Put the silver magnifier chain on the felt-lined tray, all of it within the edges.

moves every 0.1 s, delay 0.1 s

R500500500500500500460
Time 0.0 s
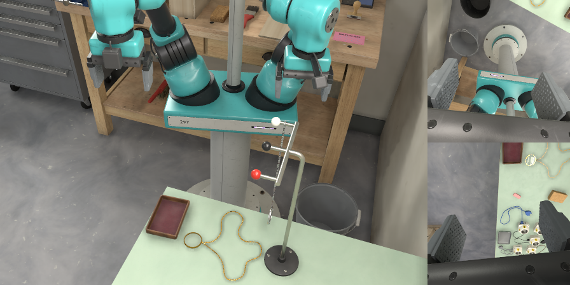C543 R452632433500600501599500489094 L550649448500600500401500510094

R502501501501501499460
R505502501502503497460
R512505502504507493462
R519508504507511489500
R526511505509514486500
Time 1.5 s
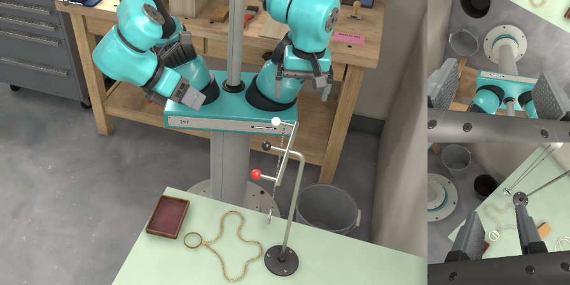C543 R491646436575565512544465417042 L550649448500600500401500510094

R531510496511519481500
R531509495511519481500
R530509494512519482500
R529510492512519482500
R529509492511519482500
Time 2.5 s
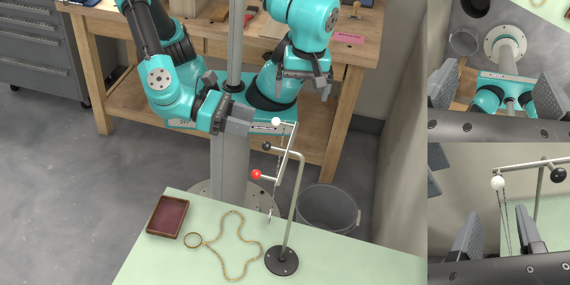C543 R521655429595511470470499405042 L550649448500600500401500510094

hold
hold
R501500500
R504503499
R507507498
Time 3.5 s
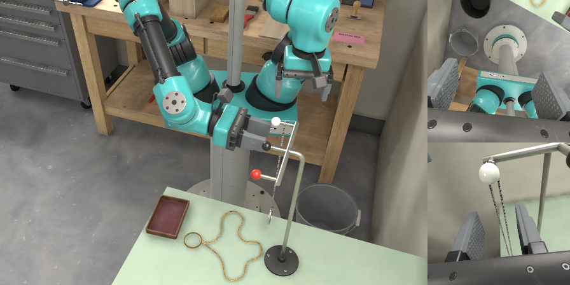C543 R531664425594509468468500405042 L550649448500600500401500510094

R524512492500500500484
R519507493
R512504496
R505501498
hold
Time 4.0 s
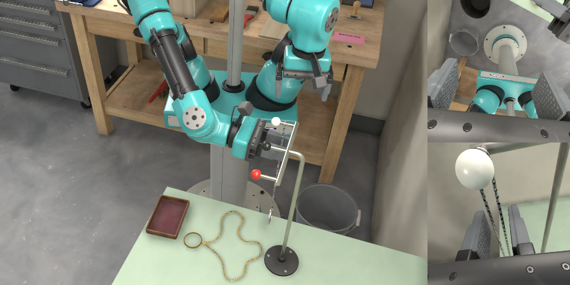C543 R541669422594509468468500405026 L550649448500600500401500510094

hold
R500500501500500500474
hold
R500500500
hold
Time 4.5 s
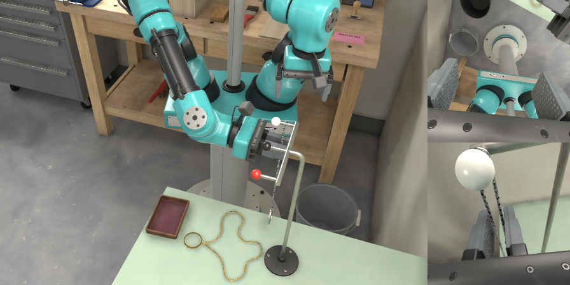C543 R541669422594509468468500405012 L550649448500600500401500510094

hold
hold
hold
hold
R497499501
R494498502
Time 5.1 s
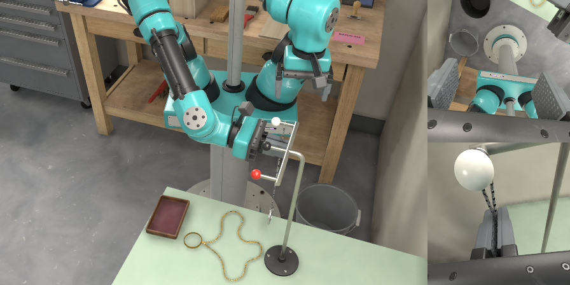C543 R541669422594509468468500405003 L550649448500600500401500510094

R490497503
R488496504
R487493505
R487491505
R486487504
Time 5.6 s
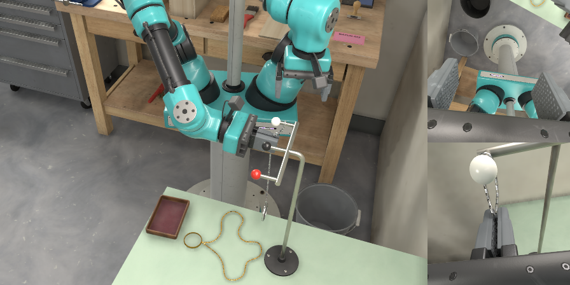C543 R535666424594509468468500405003 L550649448500600500401500510094

R487483504
R487475505
R487470504
R489468504
R493472503
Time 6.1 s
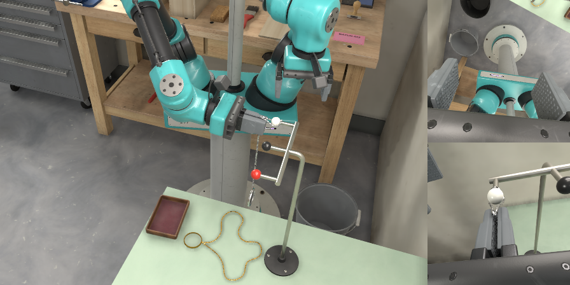C543 R527654426594509468468500405003 L550649448500600500401500510094

R497483501
R499495500
hold
hold
hold
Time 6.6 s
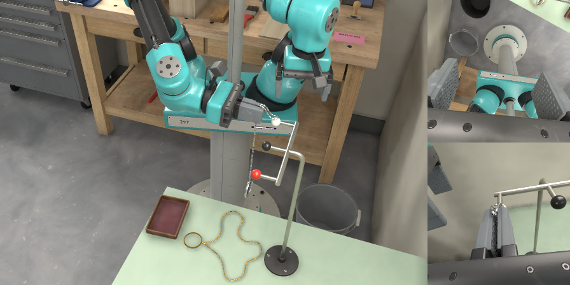C543 R526647427594509468468500405003 L550649448500600500401500510094

hold
hold
hold
hold
R496502500501501502500
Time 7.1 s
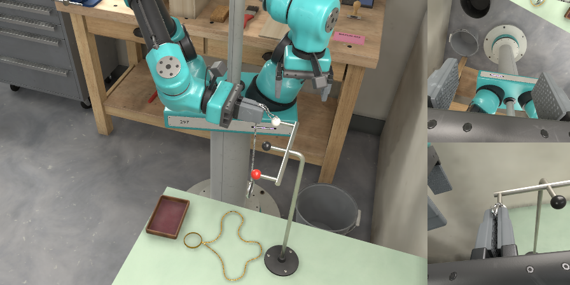C543 R526648427594509468468500405003 L550649448500600500401500510094

R492505501502501505500
R487508501503500510500
R483510501504500513500
R478512502505500514500
R472515503505500515500
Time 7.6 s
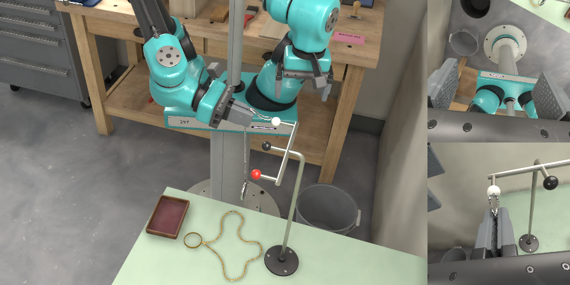C543 R519651428592525468467500405003 L550649448500600500401500510094

R466518504505500515500
R461520504505501515500
R460521504505501515500
R462521505505500514500
R464520505505500514500
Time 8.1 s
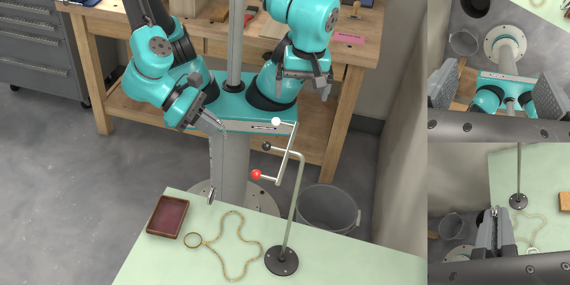C543 R500662430581552472467500406003 L550649448500600500401500510094

R468517504505500515500
R475514503505500515500
R480512502505500514500
R486509502503500511500
R491507501502500508500
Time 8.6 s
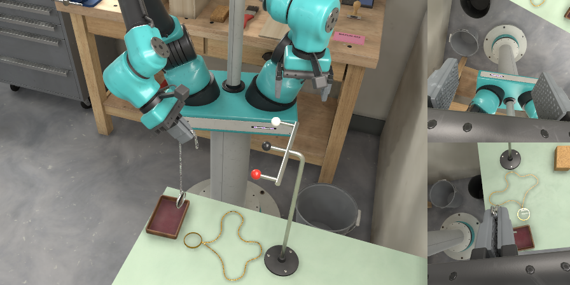C543 R484670432564573478467500406003 L550649448500600500401500510094

R496503501
hold
hold
R500500500
hold
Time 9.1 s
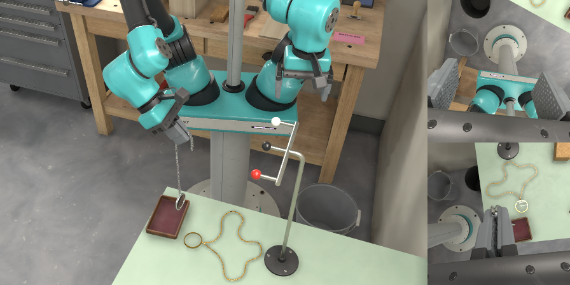C543 R483671432561577479467500406003 L550649448500600500401500510094

hold
hold
hold
hold
hold
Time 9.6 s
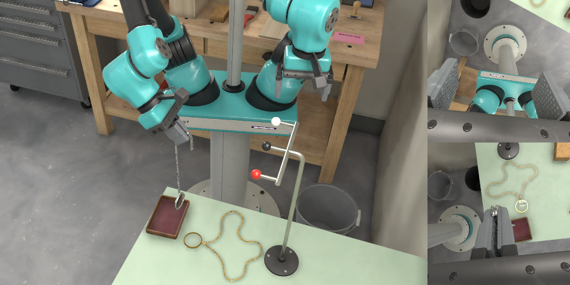C543 R483671432561577479467500406003 L550649448500600500401500510094

hold
hold
hold
hold
R500508500
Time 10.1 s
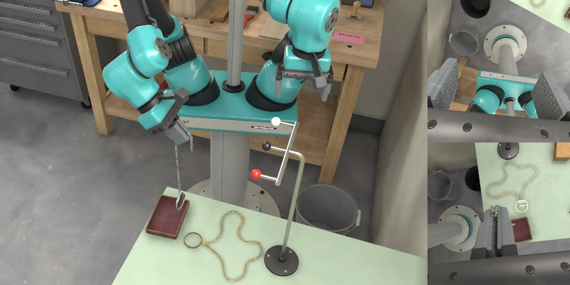C543 R483671432561576479467500406003 L550649448500600500401500510094

R497517501
R484527505
R470533510
R466533511
R472529509
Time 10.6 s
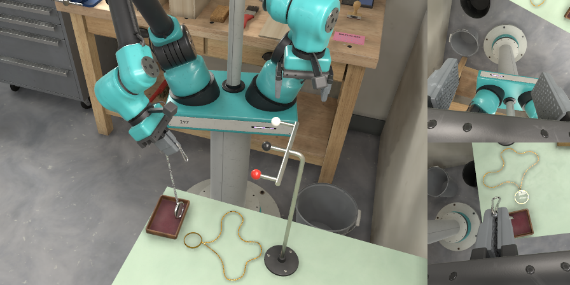C543 R474684435561576479467500406003 L550649448500600500401500510094

R488530504
R504532498
R513535494
R514538492
R510540491
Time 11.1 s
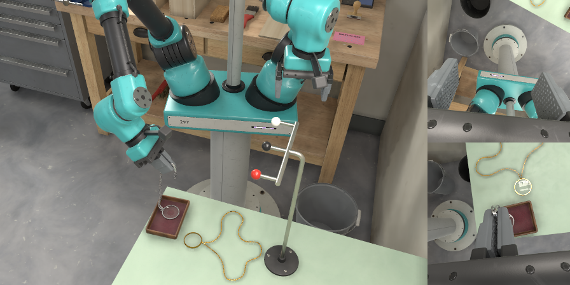C543 R472702435561576479467500405003 L550649448500600500401500510094

R505543490
R499543492
R494544493
R491542494
R489540494
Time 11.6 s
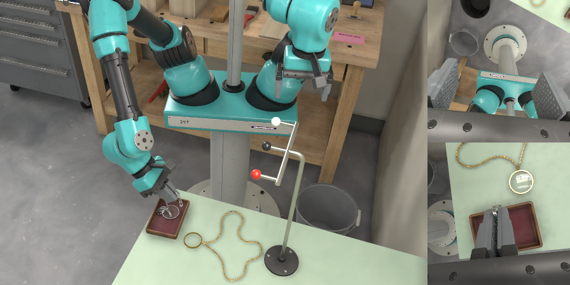C543 R472728430561576479467500405003 L550649448500600500401500510094

R488533496
R488525499500500501500
R492514500
hold
hold
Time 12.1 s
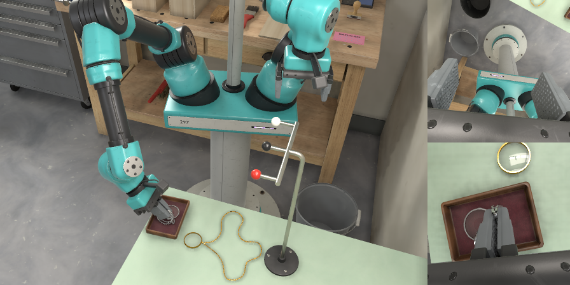C543 R468739429561577479467500405003 L550649448500600500401500510094

hold
R500500500500500500523
hold
hold
hold
hold
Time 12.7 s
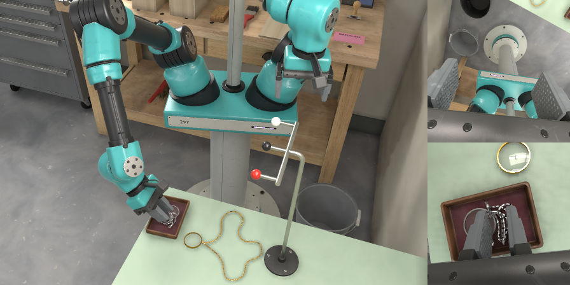C543 R467739429561577479467500405026 L550649448500600500401500510094

hold
R500496500500500500505
R500488500
R496475502500500500522
R489460504
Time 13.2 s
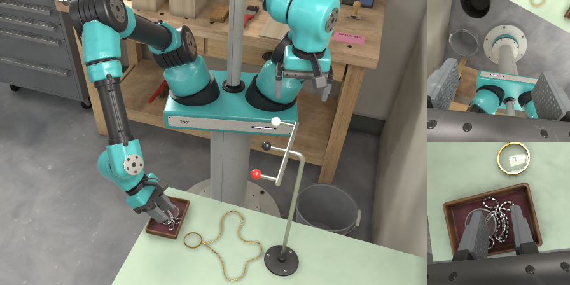C543 R468737429561577479467500406031 L550649448500600500401500510094

R481451507500500500524
R475452509
R476462508501500500513
R483475505
R490487503
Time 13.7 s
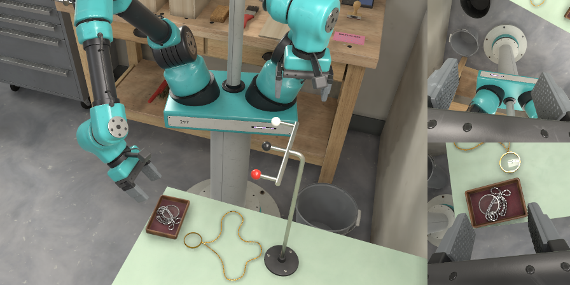C543 R457714433560577479467500406070 L550649448500600500401500510094

hold
hold
hold
hold
hold
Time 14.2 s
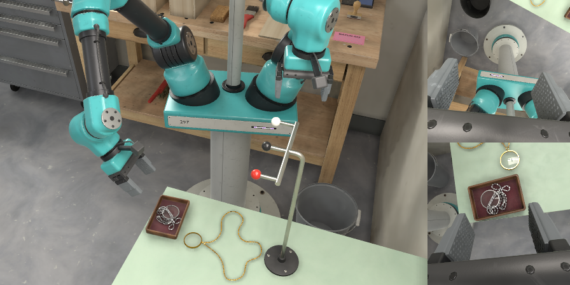C543 R455711434560577479467500405070 L550649448500600500401500510094

hold
hold
hold
hold
hold
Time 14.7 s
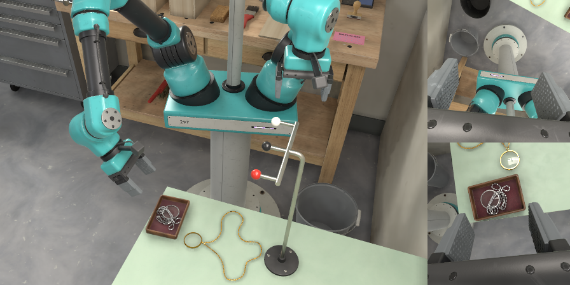C543 R455711434560577479467500405070 L550649448500600500401500510094

done
